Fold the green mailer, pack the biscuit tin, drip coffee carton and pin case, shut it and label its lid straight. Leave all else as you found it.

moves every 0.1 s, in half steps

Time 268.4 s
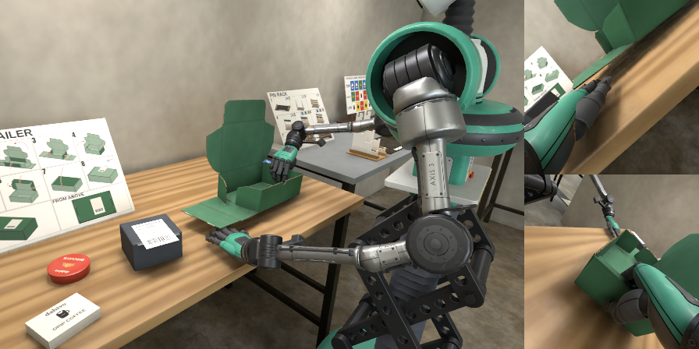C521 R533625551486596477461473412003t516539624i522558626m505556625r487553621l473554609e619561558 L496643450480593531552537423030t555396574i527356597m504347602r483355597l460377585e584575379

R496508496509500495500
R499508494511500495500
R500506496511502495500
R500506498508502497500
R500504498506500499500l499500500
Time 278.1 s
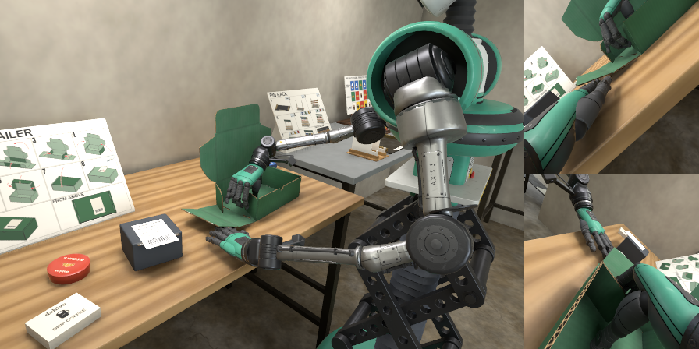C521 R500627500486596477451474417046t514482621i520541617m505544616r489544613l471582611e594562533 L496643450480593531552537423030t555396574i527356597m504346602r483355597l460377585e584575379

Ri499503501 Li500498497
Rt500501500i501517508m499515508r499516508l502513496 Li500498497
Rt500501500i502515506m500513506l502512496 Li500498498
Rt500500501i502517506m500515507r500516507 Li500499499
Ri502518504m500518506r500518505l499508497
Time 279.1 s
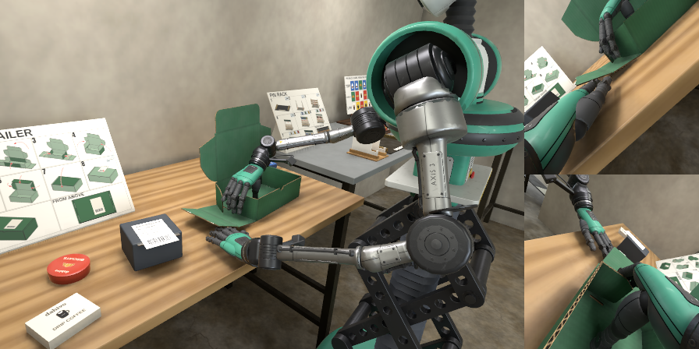C521 R500627500487597478451474417093t514482621i524590627m505590630r488591625l470606601e594562534 L496643450480593531552537423030t555396574i527356596m504346602r483355597l460377585e584575379

Ri502519496m499517498r499519497l498507495 Li501499498
Ri501514497m500516497r499519495l498506495
Ri501510497m500514496r499518494 Li500499499
Ri500507497m500514495r499512495 Li500499500
Ri500506498
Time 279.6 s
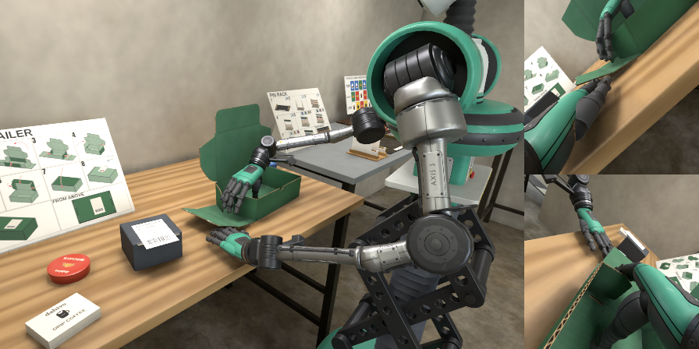C521 R500627500486597478451474417096t514482621i526609622m504613625r486617618l469610599e594562534 L496643450480593531552537423030t555396574i527356597m504346602r483355597l460377585e584575379

Li500500499
Rr500501500 Li500499498
hold
R501510506498508502500
R495510510498520502500
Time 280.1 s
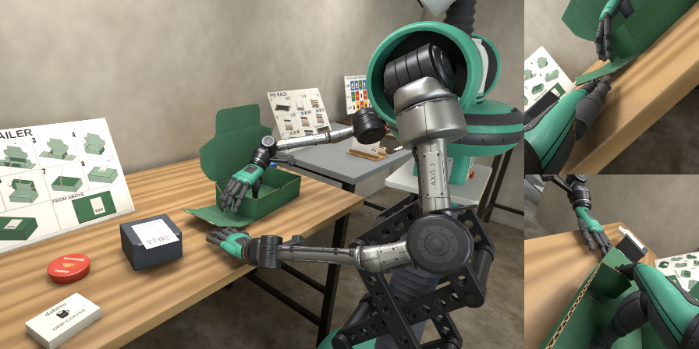C521 R500627500486597479448474419096t514483621i526613621m504617624r486618617l469610598e595562534 L496643450480593531552537423029t555396574i527357597m504346602r483355597l460377585e584575379

R493510511496530502500
R491510511496536502500l498505496
R493508509496530502500e530524503
Rl495504496 Li501499499
R502508502l495504496
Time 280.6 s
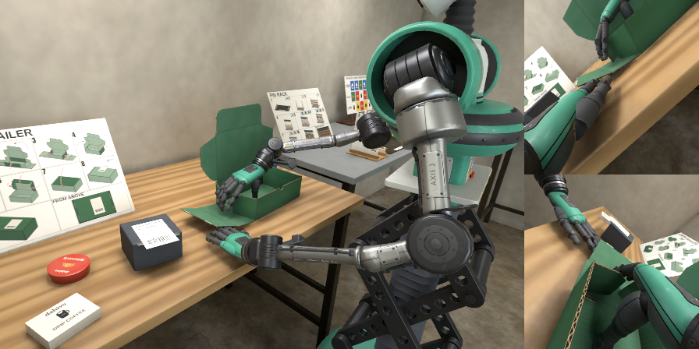C521 R497627502481596482432474431096t511481620i526613621m504617624r486618617l467615594e600566536 L496643450480593531552537423030t555396574i526356596m504346602r483355597l460377585e584575379

Rl495504496
hold
hold
hold
Ri495492503m500486503r501488504l505493506
Ri496485505m500481504r500482506l507492507
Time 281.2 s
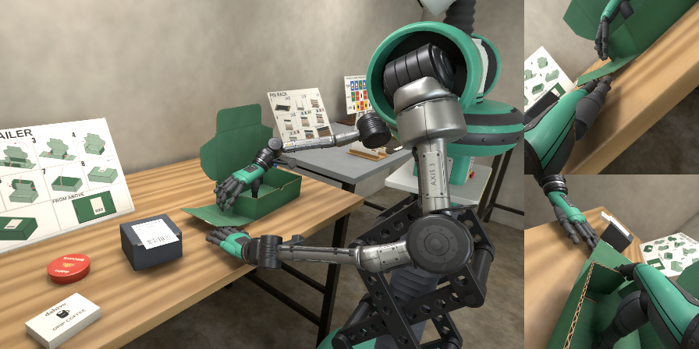C521 R497627502481597482432474431096t511481620i525611622m504614624r487617618l464618592e600566536 L496643450480593531552537423030t555396574i527356596m504346602r483355597l460377585e584575379

Ri497482505m499481503r499481506l504492507
Ri502481504m498481501r496481504l499486509 Li501500500
Ri502481502m499481499r495480502l495484509
Ri501481501m500481498r495480501l495484508
Ri499481500m501482497r501481499l497483506
